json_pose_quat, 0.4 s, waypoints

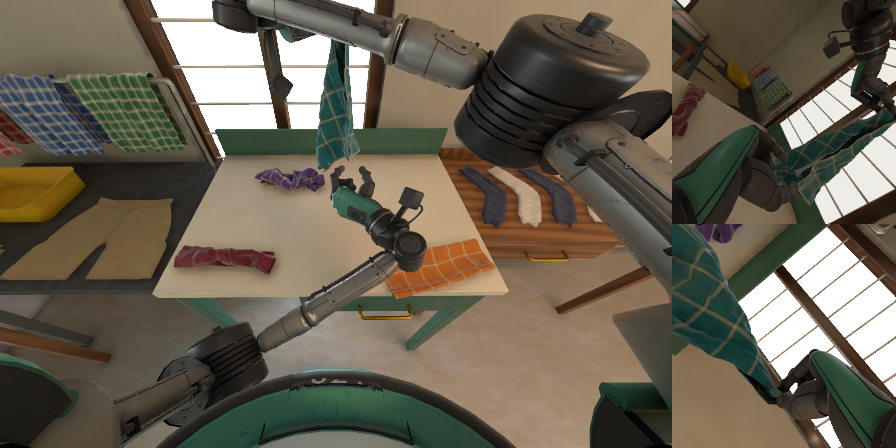R 647 7 1316, 57 -82 1, 76 53 -38, 0, tips 11 42 124, 19 51 125, 6 45 63, -10 43 56, -22 41 51. L 501 -34 1087, 100 -7 0, -7 -100 0, 17, tips 15 -24 124, 15 -69 125, 6 -44 74, -10 -40 66, -22 -39 59. Base. Head 0 48. Camera 96 0 1393, 64 0 -77, 0 -100 0
{"right": {"position": [0.647, 0.007, 1.316], "rotation": [0.556, 0.199, 0.674, -0.443], "gripper": 0.000, "thumb": [0.011, 0.042, 0.124], "index": [0.019, 0.051, 0.125], "middle": [0.006, 0.045, 0.063], "ring": [-0.010, 0.043, 0.056], "little": [-0.022, 0.041, 0.051]}, "left": {"position": [0.501, -0.034, 1.087], "rotation": [0.027, 0.705, -0.025, 0.708], "gripper": 0.017, "thumb": [0.015, -0.024, 0.124], "index": [0.015, -0.069, 0.125], "middle": [0.006, -0.044, 0.074], "ring": [-0.010, -0.040, 0.066], "little": [-0.022, -0.039, 0.059]}, "base": [0.000, 0.000, 0.000], "head": [0.001, 0.839]}

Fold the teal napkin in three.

{"right": {"position": [0.647, 0.007, 1.317], "thumb": [0.017, 0.055, 0.119], "index": [0.019, 0.038, 0.120], "middle": [0.007, 0.045, 0.063], "little": [-0.021, 0.041, 0.051]}, "left": {"position": [0.542, -0.041, 1.090], "rotation": [0.007, 0.707, -0.005, 0.707], "gripper": 0.014, "thumb": [0.015, -0.026, 0.124], "index": [0.015, -0.068, 0.126], "middle": [0.006, -0.044, 0.075], "ring": [-0.010, -0.041, 0.066], "little": [-0.021, -0.040, 0.059]}}
